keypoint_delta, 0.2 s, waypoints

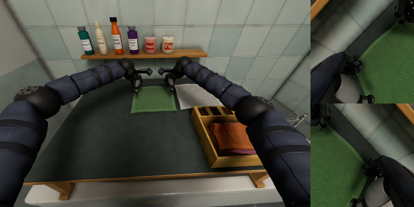R 86 399 614, 0 100 2, -28 -2 96, 63, tips 15 8 125, 21 85 125, 4 85 126, -13 86 121, -28 88 109. L -102 399 601, -1 100 3, -12 2 -99, 63, tips 15 -8 124, 21 -85 125, 4 -86 125, -13 -86 122, -27 -85 110. Base. Head 0 40. Camera 463, 0 64 76, 100 0 0

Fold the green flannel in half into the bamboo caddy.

R497509507498501506500500497t500500500i500500500m500500500r500500500l500500500 L497510507501500506499499497t500500500i500500500m500500500r500500500l499496499 B500500500 E501501
